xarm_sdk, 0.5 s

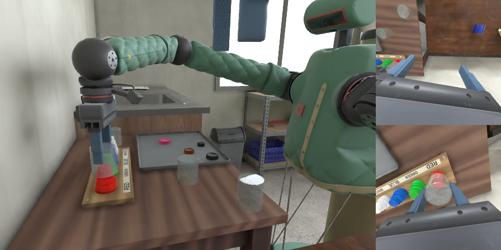R 783 255 106, 0 0 -100, 0 100 0, 57. L 559 522 334, 0 0 -100, 0 100 0, 110. Camera 621 776 301, -7 -97 -24, -100 6 1
right.set_servo_cartesian([782.5, 255.3, 105.9, -180.0, -0.1, 180.0])
right.set_gripper_position(437)
left.set_servo_cartesian([558.8, 522.0, 333.8, -179.9, -0.1, 180.0])
left.set_gripper_position(850)

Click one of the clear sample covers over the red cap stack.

right.set_servo_cartesian([781.9, 254.8, 77.6, -180.0, -0.1, 180.0])
right.set_gripper_position(333)
left.set_servo_cartesian([558.6, 522.1, 333.9, -179.9, -0.1, 180.0])
